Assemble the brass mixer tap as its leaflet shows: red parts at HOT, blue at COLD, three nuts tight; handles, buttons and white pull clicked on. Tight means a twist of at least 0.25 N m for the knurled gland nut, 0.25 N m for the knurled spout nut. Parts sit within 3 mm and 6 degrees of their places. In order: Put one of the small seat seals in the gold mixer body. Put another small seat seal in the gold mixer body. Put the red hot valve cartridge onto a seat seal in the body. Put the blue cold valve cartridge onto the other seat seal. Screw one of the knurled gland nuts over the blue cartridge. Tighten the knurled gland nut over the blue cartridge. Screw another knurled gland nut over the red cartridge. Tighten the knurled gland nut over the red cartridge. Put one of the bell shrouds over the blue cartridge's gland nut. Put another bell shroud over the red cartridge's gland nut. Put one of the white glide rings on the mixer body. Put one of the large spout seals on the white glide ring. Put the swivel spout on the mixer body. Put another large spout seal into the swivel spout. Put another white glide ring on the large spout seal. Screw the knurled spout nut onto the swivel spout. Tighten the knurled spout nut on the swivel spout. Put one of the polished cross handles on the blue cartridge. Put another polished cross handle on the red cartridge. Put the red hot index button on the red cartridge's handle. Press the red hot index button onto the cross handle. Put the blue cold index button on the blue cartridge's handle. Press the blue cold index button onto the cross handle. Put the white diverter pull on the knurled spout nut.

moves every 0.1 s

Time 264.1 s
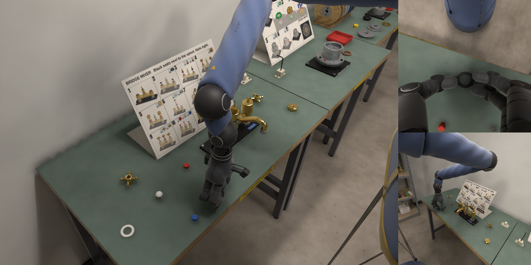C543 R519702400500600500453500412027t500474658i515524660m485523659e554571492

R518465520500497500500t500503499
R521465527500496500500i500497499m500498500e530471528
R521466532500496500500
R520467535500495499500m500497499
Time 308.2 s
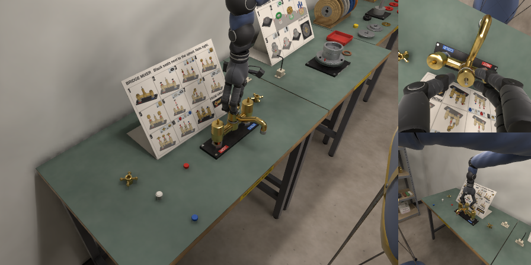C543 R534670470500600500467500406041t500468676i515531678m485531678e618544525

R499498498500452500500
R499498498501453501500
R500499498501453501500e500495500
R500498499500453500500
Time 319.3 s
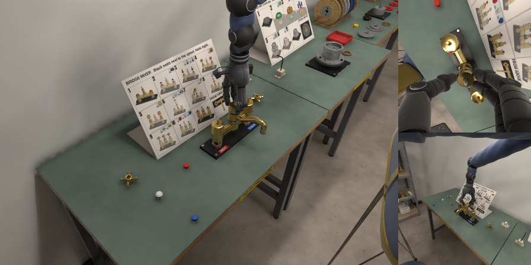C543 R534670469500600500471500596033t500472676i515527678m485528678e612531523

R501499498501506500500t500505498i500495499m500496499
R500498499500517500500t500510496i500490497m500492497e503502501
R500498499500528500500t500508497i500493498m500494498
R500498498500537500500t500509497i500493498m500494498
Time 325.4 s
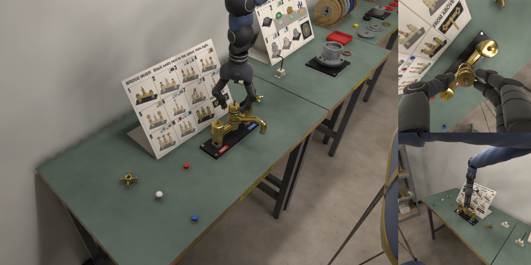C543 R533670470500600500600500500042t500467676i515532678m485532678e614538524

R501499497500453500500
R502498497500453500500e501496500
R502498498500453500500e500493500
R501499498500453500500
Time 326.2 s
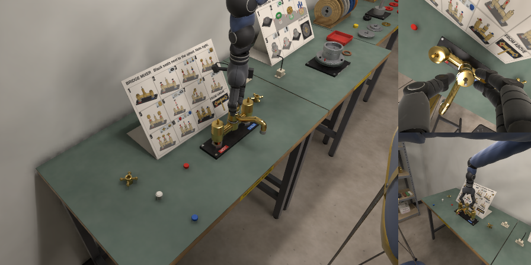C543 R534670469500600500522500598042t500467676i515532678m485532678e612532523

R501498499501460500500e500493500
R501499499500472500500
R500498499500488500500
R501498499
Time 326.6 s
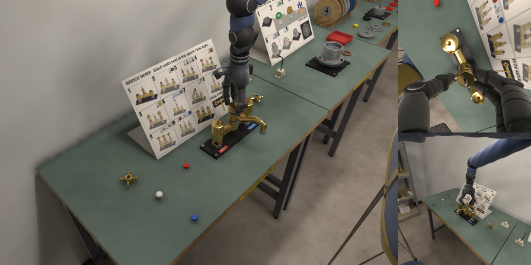C543 R534670469500600500471500596042t500467676i515532678m485532678e611530523

hold
Ri500499500m500499500
Rt500504500i500494500m500495500
hold
Rt500504500i500494500m500495500
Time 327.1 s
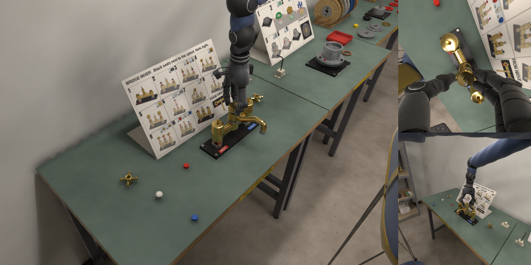C543 R534670469500600500471500596035t500470676i515528678m485528678e612530523

R500499499500501500500t500504501i500494500m500495500
R500499498500502500500t500504501i500499500m500495500
R501499498500504500500t500504499i500496499m500496499
R501499498500512500500t500513495i500489496m500490496
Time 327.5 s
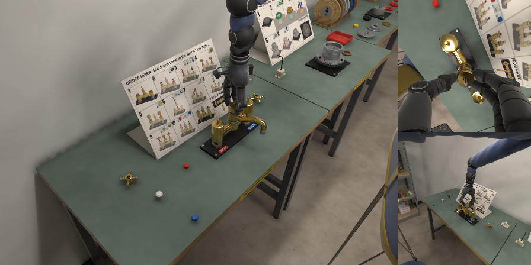C543 R534670469500600500475500597031t500472677i515527679m485526679e612531523

R500499498500523500500t500516493i500486495m500487495
R500498498500534500500t500513495i500488496m500489496e503505501
R500498498500542500500t500514495i500487496m500488496
R499498498500546500500t500517494i500485496m500486496
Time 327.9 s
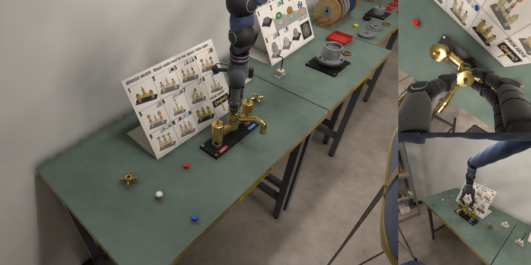C543 R534670469500600500522500597029t500474676i515525678m485525678e612533523

R499498499500547500500t500518493i500484495m500485495e503508501
R499498499500547500500
R499498499500548500500m500486496e503506501
R500498499500548500500t500518494
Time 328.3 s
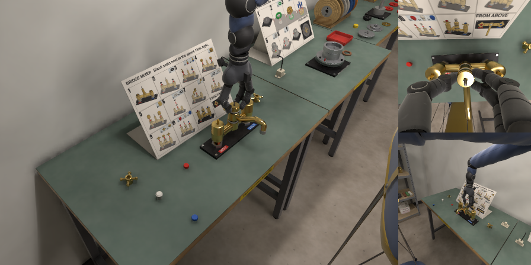C543 R534670469500600500581500558028t500474676i515525678m485524678e613535524

R500498500500547500500
R500498500500547500500e506506502
R500498500500548500500t500517494i500486496
R500498500500548500500
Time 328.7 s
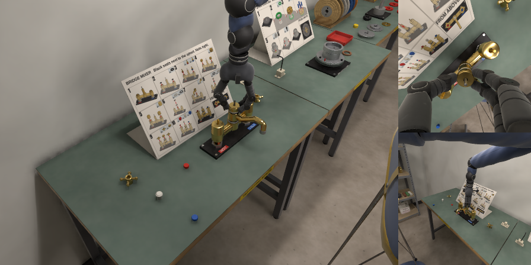C543 R533670470500600500599500490028t500474676i515525678m485524678e614538524

R500498500500548500500e505507501
R501498500500548500500t500516494i500486496m500487496
R501498500500547500500e505506501
R501498500500547500500i500487496
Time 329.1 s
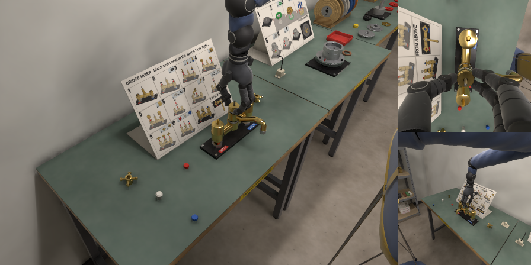C543 R533670470500600500568500426028t500474676i515525678m485524678e616541524

R501498500500547500500t500515495
R502498500500547500500
R502498500500548500500
R502498500500548500500e503502501
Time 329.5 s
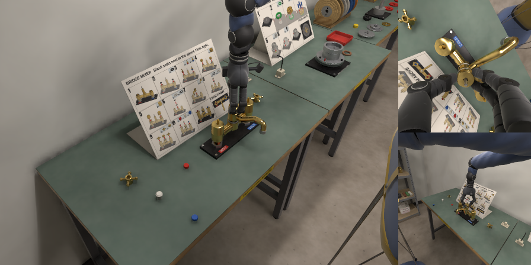C543 R534670470500600500502500400028t500474676i515525678m485525678e618545525

R502498500500548500500
R502498499500547500500e502502501
R502498499500547499500
R502498499500548499500t500514495m500488496
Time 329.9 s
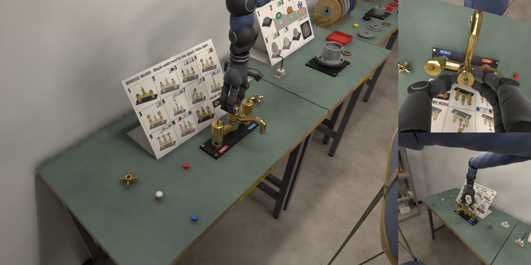C543 R534670470500600500443500418028t500474676i515525678m485525678e619545525

R502498499500548500500
R502498499500548500500i500487496e503505500
R502498499500548500500m500487496
R501498499500546499500
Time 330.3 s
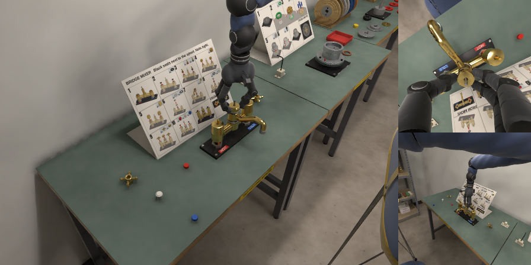C543 R534670470500600500401500485029t500474676i515526678m485526678e620548525

R501498499500541499500t500515495i500486496m500485496e501504500
R501499499500533500500
R501499498500524500500
R502499498500517500500m500488496
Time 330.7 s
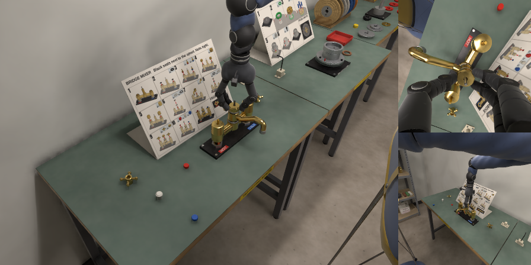C543 R534670470500600500406500534029t500474676i515525678m485525678e620549525

R501499499501511500500
R501499499501508500500
Rt500514495m500491497
hold
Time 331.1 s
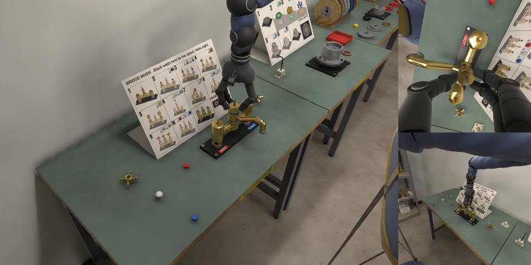C543 R535670470500600500411499545028t500474676i515527679m485523678e621550525

hold
Rt500509497i500490497m500494498
R500499498500500500500t500502500i500498500m500499500
R500499498500496500500t500499500i500501500m500501500e500497500
R500499498500489500500t500498500i500502500m500502500
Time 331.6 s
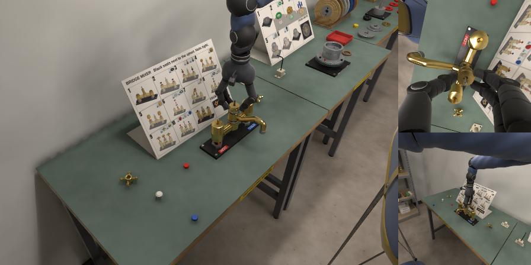C543 R535670470500600500408500540032t500472677i515528679m485524678e620549525

R500499498500476500500t500497500i500503500m500504500
R501499499500464500500t500495500i500505500m500507500
R501498499500457500500i500504499m500507500e501497500
R500498499501454500500t500498500i500502499m500505500
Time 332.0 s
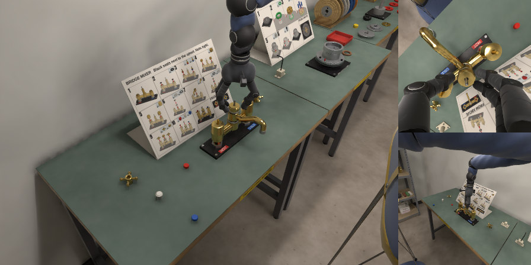C543 R535670470500600500401500485042t500467677i515533679m485531678e620548525

R499498499501453500500i500500499m500502500e498494500
R500499499500453500500i500499500
R500498499500453500500i500499500
R499498500500452500500e498495499
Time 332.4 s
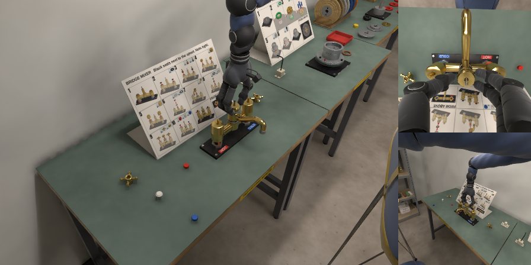C543 R534670470500600500436500423042t500467677i515532678m485532678e619546525

R499498499501452500500
R499499499501453500500
R500499498500454500500e501496501
R500498498500458501500
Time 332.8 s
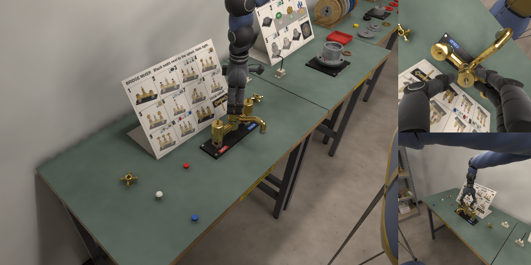C543 R534670470500600500493500400042t500467677i515532678m485532678e617544525

R499498499500467501500
R500499499500482500500
hold
hold
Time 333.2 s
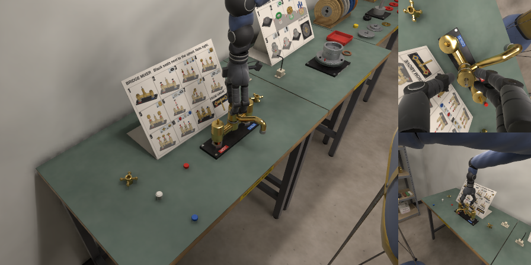C543 R533670470500600500524500403042t500467677i515532678m485532678e617543525

Rt500502500i500498500m500498500
Rt500505500i500494500m500495500
Rt500505500
R501498498501501500500t500505500i500494500m500495500
R501498499501503500500t500505500i500499500m500495500
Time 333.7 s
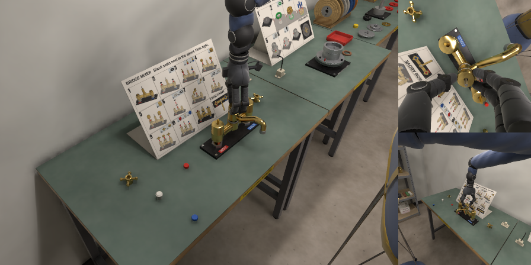C543 R534670470500600500524500403033t500472677i515528679m485528678e617543525

R500499499500506500500t500505499i500496499m500496499
R500499499500516500500t500513495i500489496m500490496
R501499499500528500500t500520492i500482494m500483494
R501498499500537500500t500519492i500483494e503502501
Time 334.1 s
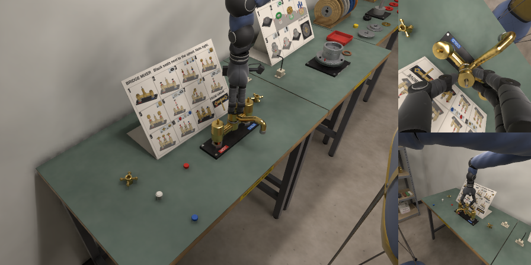C543 R534671470500600500492500400028t500475676i515526678m485527678e618544525

R500498499500544500500
R500498498500546500500i500485495e504504501
R501498499500547500500
R499498500500548500500t500519493m500482495e505505501
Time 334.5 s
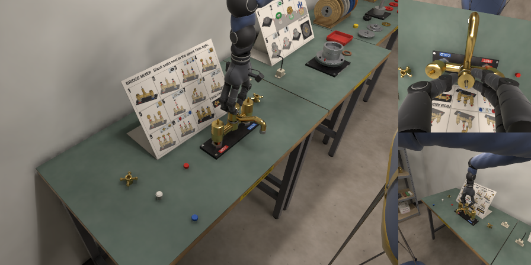C543 R535670470500600500431500427028t500475675i515524677m485528678e619546525

R498498501500548500500i500488496m500480494
R499498500500548500500
R499498501501547500500e504504501
R499498501501542500500i500485495m500483495
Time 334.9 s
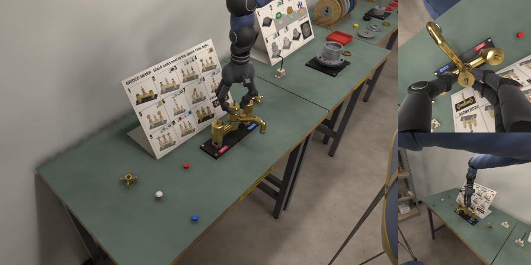C543 R535670470500600500401500487029t500475676i515526678m485526678e620548525

R500498499500535500500
R500499499500527500500i500484495m500487496
R501499500500519500500i500483494e502501500
R501498499500513500500
